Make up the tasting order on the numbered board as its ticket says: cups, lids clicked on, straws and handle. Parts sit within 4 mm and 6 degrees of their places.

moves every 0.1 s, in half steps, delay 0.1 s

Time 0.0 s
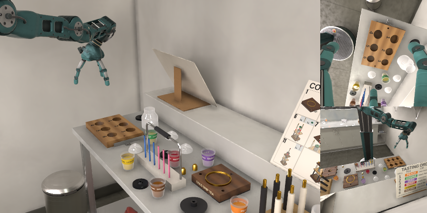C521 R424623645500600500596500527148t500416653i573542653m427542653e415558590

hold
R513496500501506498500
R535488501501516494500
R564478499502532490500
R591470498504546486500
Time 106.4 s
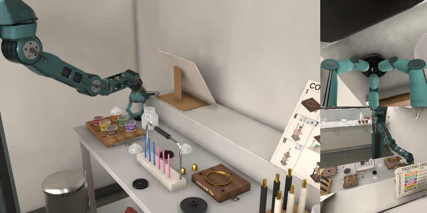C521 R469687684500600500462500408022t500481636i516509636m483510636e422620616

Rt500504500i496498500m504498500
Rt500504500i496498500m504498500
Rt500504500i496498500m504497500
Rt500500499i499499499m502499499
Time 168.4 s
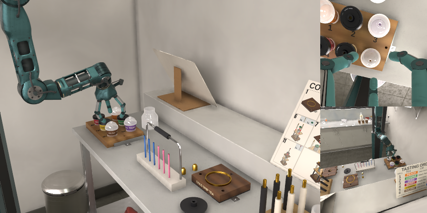C521 R443657621514598515531510406072t500456653i538522653m462522652e382606563

R506498492512452492500
R507498494511456496500
R506498496508468497500
R503498497505480498500
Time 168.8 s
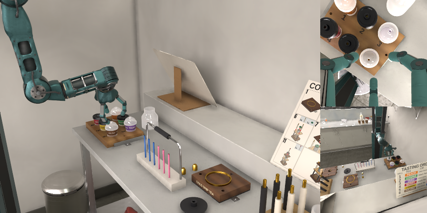C521 R444656620511595530564516425071t500457653i538522653m462522652e387606565

R501500498503490499500
R501500498500496500500
hold
R500500500
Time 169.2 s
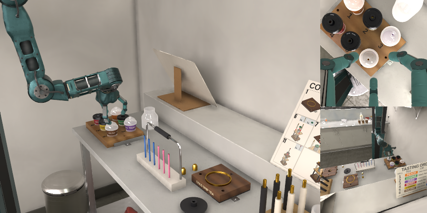C521 R444656619509594533571517432071t500457653i538522653m462522652e389606566

hold
B500500497
B500500494
B500500494
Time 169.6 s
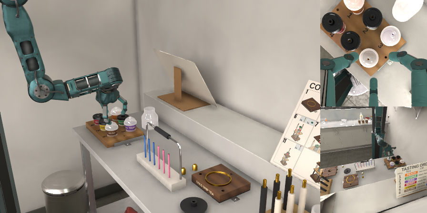C521 R444656619509594533571517432071t500457653i538522653m462522652e390606566

B497500491
B490500481
B485500471
B486500473
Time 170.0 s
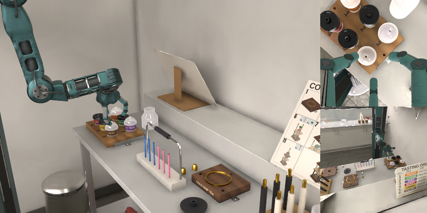C521 R445656616510594533569517429071t500457653i538522653m462522652e388606564

B493500485
B498500491
B501500484
B502500470
